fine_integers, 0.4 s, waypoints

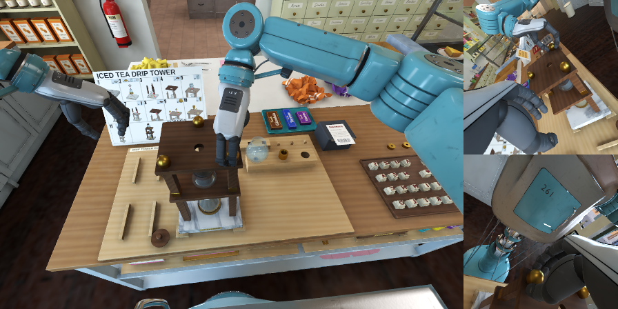R 390 -34 1106, -3 2 -100, -91 41 3, 22, tips 15 28 125, 24 66 126, 7 65 125. L 466 232 1122, 0 0 -100, -26 97 0, 36, tips 16 -21 124, 24 -72 125, 6 -72 125. Base. Camera 119 -6 1439, 63 -6 -78, -10 -100 0
38996,-3414,110629,16995,-26255,-485,2247,1527,2780,12463,2397,6563,12551,653,6492,12502,46598,23200,112249,4049,-31143,-53,3563,1566,-2134,12418,2429,-7219,12486,625,-7176,12533,0,0,0

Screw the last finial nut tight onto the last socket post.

38970,-3632,110556,6773,-30637,-346,440,1644,4073,12086,2297,5963,12351,566,5890,12268,46560,23116,112257,4163,-31133,-35,3553,1638,-2076,12415,2431,-7147,12581,597,-7166,12550,-20,-12,2
